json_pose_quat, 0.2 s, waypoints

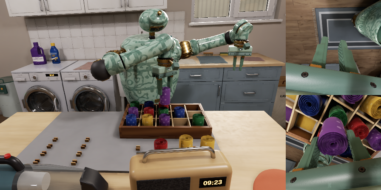R 453 -138 181, 0 -1 -100, 22 -98 1, 48. L 433 340 213, 0 0 -100, -69 -72 0, 20. Base. Camera 1189 -576 504, -85 38 -37, 42 91 -4
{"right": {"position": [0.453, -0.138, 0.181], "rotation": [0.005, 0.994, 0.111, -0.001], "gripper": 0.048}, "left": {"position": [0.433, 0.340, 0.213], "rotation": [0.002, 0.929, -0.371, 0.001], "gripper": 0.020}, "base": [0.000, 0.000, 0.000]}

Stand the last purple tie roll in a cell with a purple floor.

{"right": {"position": [0.459, -0.080, 0.182], "rotation": [0.005, 0.994, 0.111, 0.002], "gripper": 0.043}, "left": {"rotation": [0.001, 0.928, -0.373, 0.001]}}
